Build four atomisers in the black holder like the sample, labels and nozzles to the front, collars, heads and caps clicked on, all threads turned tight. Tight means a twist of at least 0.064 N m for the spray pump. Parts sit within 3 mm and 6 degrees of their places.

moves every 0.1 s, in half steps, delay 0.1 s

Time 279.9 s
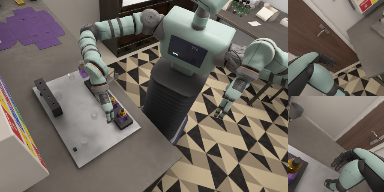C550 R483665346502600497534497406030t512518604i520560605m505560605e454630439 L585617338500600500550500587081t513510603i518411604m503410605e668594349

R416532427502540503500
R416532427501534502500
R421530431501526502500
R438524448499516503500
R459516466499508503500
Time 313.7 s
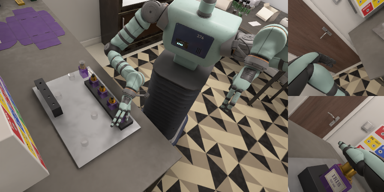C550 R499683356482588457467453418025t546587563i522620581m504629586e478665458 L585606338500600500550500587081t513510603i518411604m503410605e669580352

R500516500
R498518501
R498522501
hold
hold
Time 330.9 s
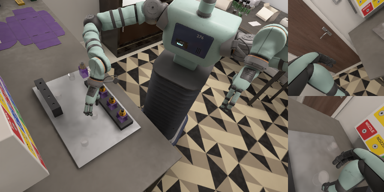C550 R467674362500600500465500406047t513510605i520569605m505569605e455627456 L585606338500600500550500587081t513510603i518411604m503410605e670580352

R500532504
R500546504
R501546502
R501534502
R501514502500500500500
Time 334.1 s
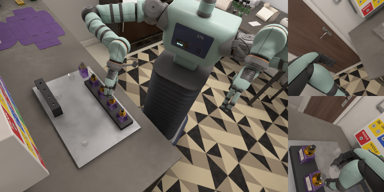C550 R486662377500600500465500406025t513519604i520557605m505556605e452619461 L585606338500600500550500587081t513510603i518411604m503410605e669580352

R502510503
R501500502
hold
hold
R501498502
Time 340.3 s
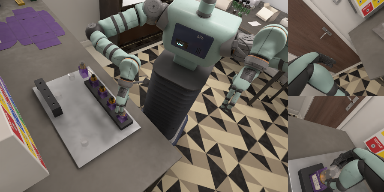C550 R500669360503600497465498407024t512519605i520556605m505556605e460629442 L585606338500600500550500587081t513510603i518411604m503410605e670580352

R501506502t504538483i497481493m499482492
R501508502m499482492
R499512503i498481493
R499516503t505537483
R498520501
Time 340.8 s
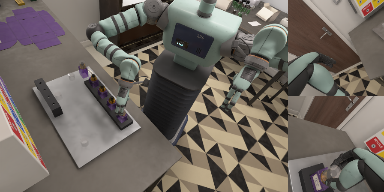C550 R500669360503600496465497406023t511520604i520556605m503556605e460630443 L585606338500600500550500587081t513510603i518411604m503410605e669580352

R498524501
R498528501
R497500499500500500500
R498496501502500499500
hold
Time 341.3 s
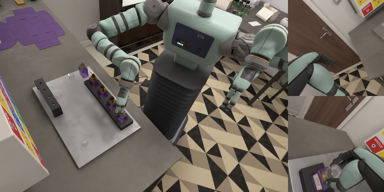C550 R500670360502600496465497407022t511520604i521555605m503555605e460630443 L585606338500600500550500587081t513510603i518411604m503410605e669580352

hold
hold
hold
hold
R499480503t505535485i496484494m501484493
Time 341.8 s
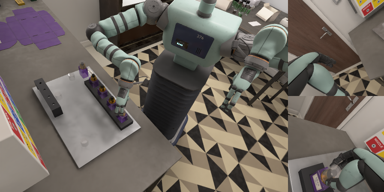C550 R500670360503600497465498407022t511520604i521555605m503555605e460630443 L585606338500600500550500587081t513510603i518411604m503410605e669580352

R499458503t505531488i497486495m501486494
R499446505t504528490i497487496m501487495
R492446514500498500500t504526491i497488496m500488495
R471452541500494500500t503524492i497489497m500489496
R447460567500492500500t503523493
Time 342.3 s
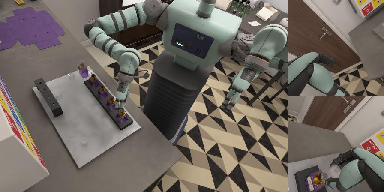C550 R498659362503600497466498406023t512520604i521556605m504556605e456622447 L585606338500600500550500587081t513510603i518411604m503410605e670580352

R434474584500488500500t502522493i498489497m501490496
R426488591501484502500t501521494
R425502592501484502500
R430514589501486502500t501520494i498489497
R448528569500490500500i498490497
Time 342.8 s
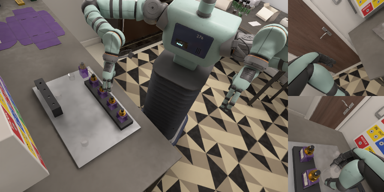C550 R479656385502600497478497403024t512520605i521556605m505556605e452609480 L585606338500600500550500587081t513510603i518411604m503410605e670580352

R466536544502494499500
R482536520
R495530508
R501516502
hold
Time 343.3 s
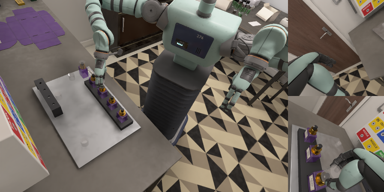C550 R473665394503600497482498402024t512520604i521556605m505556605e453609487 L585606338500600500550500587081t513510603i518411604m503410605e669580352

hold
hold
R503498501
R503500501501500502500
hold
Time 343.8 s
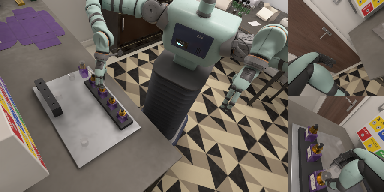C550 R473665394503600498481498402024t512520604i521556605m505556605e453609487 L585606338500600500550500587081t513510603i518411604m503410605e669580352

R503502501
R501506502
R501508502
R501508502
R501508502i499491497
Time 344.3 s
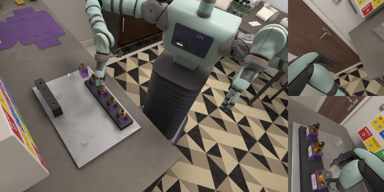C550 R473667393502600498482498402024t512520604i521556605m505556605e453611487 L585606338500600500550500587081t513510603i518411604m503410605e669580352

R501508502
R501508502
R501504502
hold
hold
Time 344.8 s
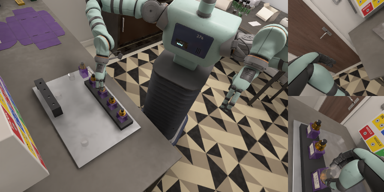C550 R473670394502600498482498402024t512520604i522556605m505556605e453612487 L585606338500600500550500587081t513510603i518411604m503410605e669580352

R503500501t502529489i497487496m499485493
R503504501t504537484i496483494m499482491
R501508502t504537483m499482491
R501512502t505538482i496482494m500481491
R499516503502500499500
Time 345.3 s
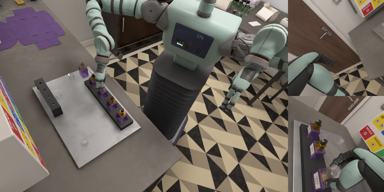C550 R473670393502600497482498402022t511520604i521555605m503555604e453613487 L585606338500600500550500587081t513510603i518411604m503410605e669580352

R499520503
R499524503t506538482i496481493m500481492
R499528503
R498498501500500500500
R498494501502500499500
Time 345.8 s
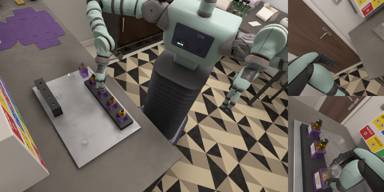C550 R473671394502600497482498402022t511521604i521555605m501555604e453613487 L585606338500600500550500587081t513510603i518411604m503410605e669580352

hold
hold
R502498503
hold
hold
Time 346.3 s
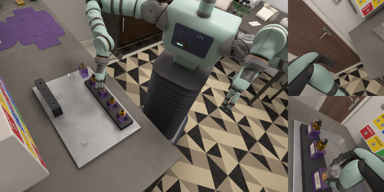C550 R473670393503600498482498402022t512521604i521555605m501554605e453613487 L585606338500600500550500587081t513510603i518411604m503410605e669580352

R499476503t503536484i496482493m503484493
R500456504t502532487i497484494m504486494
R498452508t502529489i497486495m503487494
R488460519t502526491i498487496m502487495
R466470544t502525492i497488496m500487495
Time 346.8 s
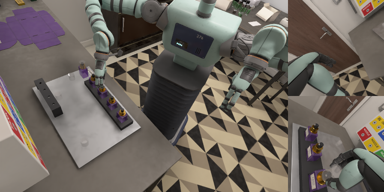C550 R472663395502600498482499402023t511520604i521555605m504556605e454605489 L585606338500600500550500587081t513510603i518411604m503410605e669580352

R447482567t502524493m501488495
R446498570t503523493i497489497
R456512559501500502500t503522493
R476524533i498490497
R490526511
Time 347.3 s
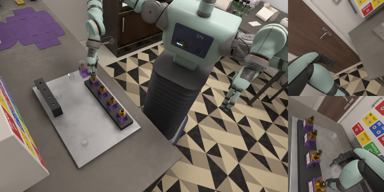C550 R460662410502600498482498402023t511520604i521556606m505556605e460588500 L585606338500600500550500587081t513510603i518411604m503410605e669580352

R498516501t502521494
Rm500489495
R504498502
Rt503521494
hold
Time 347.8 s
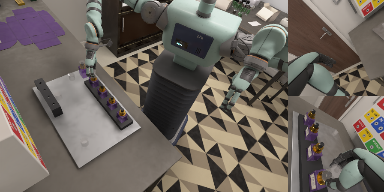C550 R459666410502600498482499402023t511520605i522555605m505556605e460589500 L585606338500600500550500587081t513510603i518411604m503410605e669580352

R503498501501500502500
R503500501502500503500
R504502502
R504506502i498491498
R501508502
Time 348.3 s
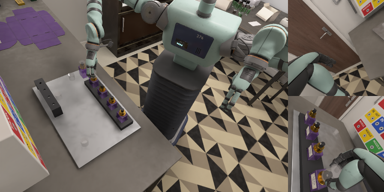C550 R460666410500600499482499402023t512519605i522555605m505556605e459590500 L585606338500600500550500587081t513510603i518411604m503410605e669580352

R501510502
R504510502
R501508502
R501506502
hold
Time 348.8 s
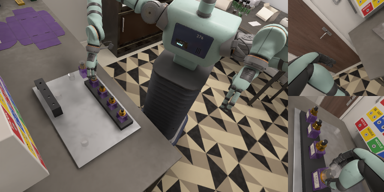C550 R460669410501600499482500402023t512520605i522556606m505556605e459592499 L585606338500600500550500587081t513510603i518411604m503410605e669580352

R503500501
hold
hold
Rt503525492i497489497m499487495
R502502503t505536485i496484494m499481492
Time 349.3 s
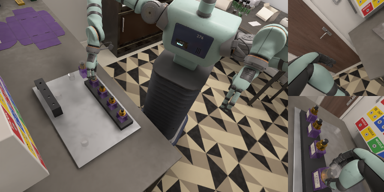C550 R460670410500600499482499402023t512520605i522556606m505556605e458593499 L585606338500600500550500587081t513510603i518411604m503410605e669580352

R502508503t505538482i496482493m500480490
R501512502m501481491
R501516502t505538482
R502518503i494484494m496477488
R500522504i494482493m498480491
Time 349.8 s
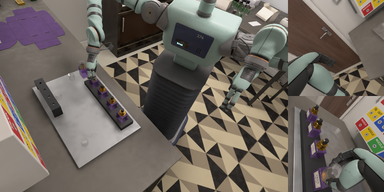C550 R460671410500600499482499402022t510521604i524554605m507557605e458594499 L585606338500600500550500587081t513510603i518411604m503410605e669580352

R499526503
R500528504
R499498503502500499500
hold
hold
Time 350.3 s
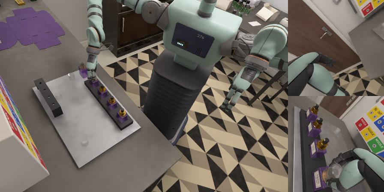C550 R459671410500600499481499402023t510520604i523554605m508557605e458594499 L585606338500600500550500587081t513510603i518411604m503410605e669580352

hold
hold
hold
hold
R501498502500500500500
hold
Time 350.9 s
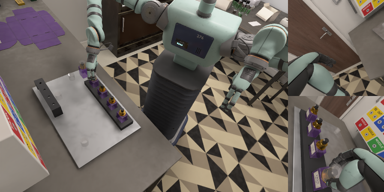C550 R459671410500600499482499402023t510520604i523554605m509557605e458594499 L585606338500600500550500587081t513510603i518411604m503410605e669580352

hold
hold
R502500503t505528490i496487496m497485495
R503502505502498499500t501509498i499496499m499496499
Rt500499500i500501500m500501500
Rt500498500i500501500m501501500
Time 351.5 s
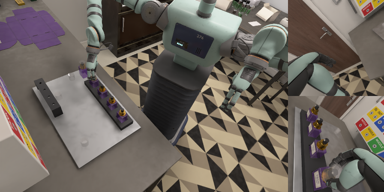C550 R459671410500600499482499402024t510520604i524555605m508557605e458594499 L585606338500600500550500587081t513510603i518411604m503410605e669580352

Rt500498500i500502500m501502500
R501498502500498500500t500498500i500502500m501502500
Rt501495500i499506500m500506500
R503492501t502491500i498512500m499511500
R503474501t502492500i497510500m498509500
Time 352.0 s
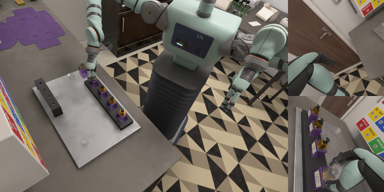C550 R459671410500600499483499401038t510514604i523563606m508565606e458594499 L585606338500600500550500587081t513510603i518411604m503410605e669580352

R501456502500504500500t502495500m497504500
R496454505
R485464509t501500500
R456474517
R429482526
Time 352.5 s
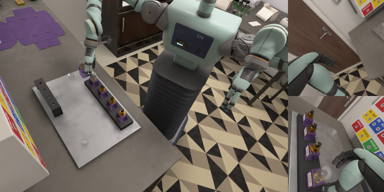C550 R455661412500600499481499402047t512509604i521569606m506569606e462584501 L585606338500600500550500587081t513510603i518411604m503410605e669580352

R408494534503500501500
R399506538 L501498502
R410532536
R427552530
R456556520
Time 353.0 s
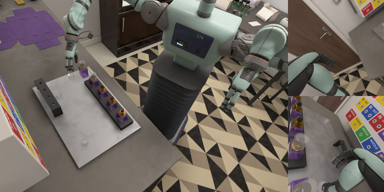C550 R430667421501600500481500402047t513509604i521569606m505569606e461588501 L585606338500600500550500587081t513510603i518411604m503410605e669580352

R485546509
R499524503
R504506502
hold
hold
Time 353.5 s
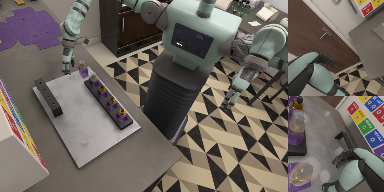C550 R428674422500600500481500402047t513509604i521569606m505569606e459592500 L585606338500600500550500587081t513510603i518411604m503410605e669580352

hold
hold
R499518498
R499540498
R500546500
R502538499
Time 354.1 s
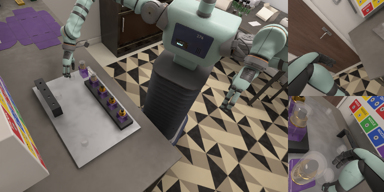C550 R428680421500600500481500402047t513509604i521569606m505569606e458596500 L585606338500600500550500587081t513510603i518411604m503410605e669580352

R503520501
R503504501
hold
hold
hold
hold
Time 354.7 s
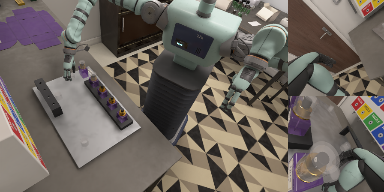C550 R428685421500600500481500402047t513509604i521569606m505569606e457600499 L585606338500600500550500587081t513510603i518411604m503410605e669580352

Rt500505500i499495500m500495500
hold
Rt500505500i500495500m500495500
Rt500504500i500494500m500494500
Rt500504500i500495500m500494500
Rt500504500i500494500m500494500
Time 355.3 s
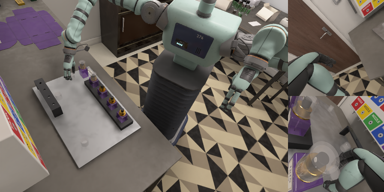C550 R428685421500600500481500402034t513515604i520562606m505562606e457600499 L585606338500600500550500587081t513510603i518411604m503410605e669580352

Rt500504500i500494500m500494500
Rt500504500i500494500m500494500
Rt500501500i500498500m500499500
Rt501507499i500497499m500498499
Rt501514497i499495498m500495497
Rt501517496i499493498m500493497
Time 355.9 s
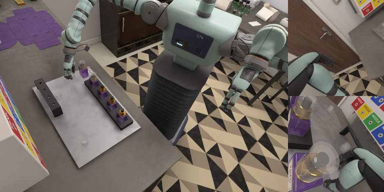C550 R428685421500600500481500402027t513517605i520556606m505556606e457600499 L585606338500600500550500587081t513510603i518411604m503410605e669580352

R501486502t501515496
R501468502t501516496i499491498m499492497
R504446500
R511430496
R527420486
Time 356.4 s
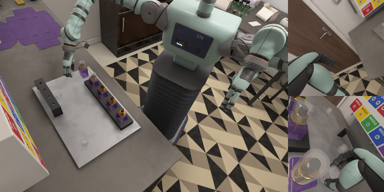C550 R428677421500600500481500402025t513519604i521556606m505556605e459593500 L585606338500600500550500587081t513510603i518411604m503410605e669580352

R551416472
R571426459
R587446450
R595464445
R599480443
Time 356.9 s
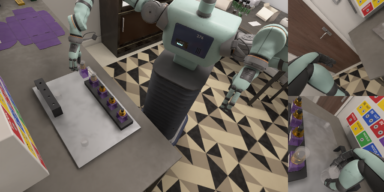C550 R445659411500600501482501402025t513519604i521556606m505556605e460588500 L585606338500600500550500587081t513510603i518411604m503410605e669580352

R599492443
R599500443
R587506450
R564510464
R539518479e490534464
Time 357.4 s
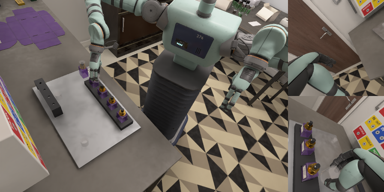C550 R468659397500600501482501402025t513519604i521556606m505556605e454602490 L585606338500600500550500587081t513510603i518411604m503410605e669580352

R517524494e496520481
R505520501e499516494
Re500514500
hold
R501498502
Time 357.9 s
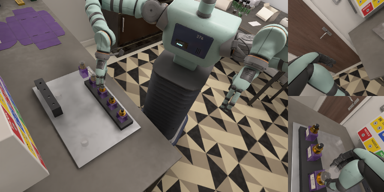C550 R473664394500600500481500402025t513519604i521556606m505556605e453608486 L585606338500600500550500587081t513510603i518411604m503410605e670580352

hold
R500498500
R497498499498500497500
R497500499
R500504500
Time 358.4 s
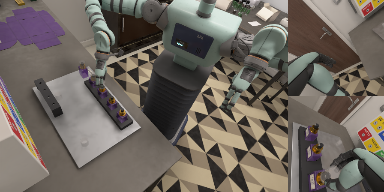C550 R473664393501600500482500402025t513519604i521556606m505556605e453608486 L585606338500600500550500587081t513510603i518411604m503410605e669580352

R501508502
R501508502
R501508502
R501508502
R501508502
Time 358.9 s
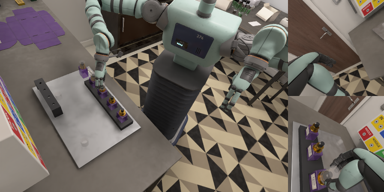C550 R473667393502600500482500402025t513519604i521556606m505556605e453611486 L585606338500600500550500587081t513510603i518411604m503410605e669580352

R501508502
R501504502
Ri498491497m501493498
hold
hold
R501502502t502524493i498487496m499489496
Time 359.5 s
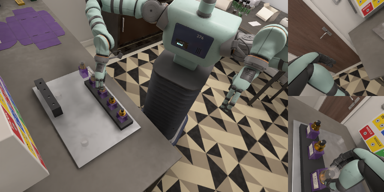C550 R473668393502600500481500402025t513519604i520556605m506556605e453611486 L585606338500600500550500587081t513510603i518411604m503410605e669580352

R501506502t503535485i497481493m499483493
R501510502t504537483i497480492m499482492
R501514502t504537483i497480492
R501518502
R501522502
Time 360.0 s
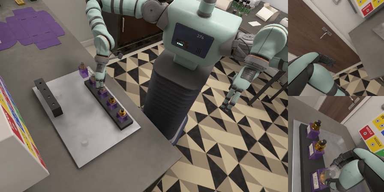C550 R473669393501600499481499402023t512520604i521555605m506556605e453612486 L585606338500600500550500587081t513510603i518411604m503410605e669580352

R499524503i497481493m498481491
R499528503
R499528503
hold
hold
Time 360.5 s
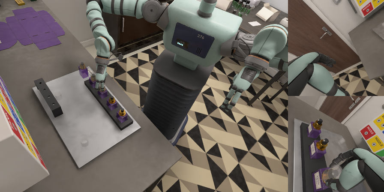C550 R473671393501600499482499402021t510520604i522553605m501554604e453614486 L585606338500600500550500587081t513510603i518411604m503410605e669580352

R498508501
R501500502
R501500502
R501502502499500498500
hold
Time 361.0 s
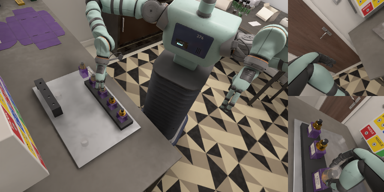C550 R473670393502600499482500402021t510519604i522553605m500554604e453613486 L585606338500600500550500587081t513510603i518411604m503410605e669580352

hold
hold
R500498500
hold
hold
hold
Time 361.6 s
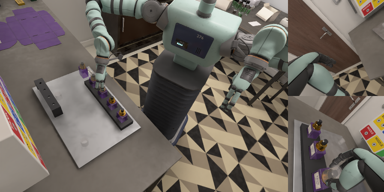C550 R473670393502600499482500402021t510520604i522553605m500554604e453613486 L585606338500600500550500587081t513510603i518411604m503410605e669580352

R501496502
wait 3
R501498502t506535485i496483493m504483492
R501500502t502518495i497492497m503492497
R501504502t499500500i499500500m499500500
R501502502500498500500t499499500i500501500m498500500
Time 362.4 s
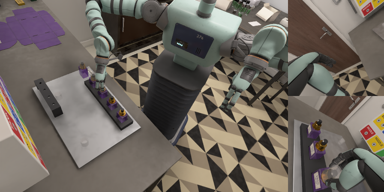C550 R473670393502600499482499402022t511519604i523553605m503554604e453613486 L585606338500600500550500587081t513510603i518411604m503410605e669580352

R501502502t500499500i500501500m499501500
Rt500499500i500502500m499502500
R501500502500498500500t500498500i500503500m498503500
Rt501493500i500511500m500510500
R501492502t502491500i499513500m502512501
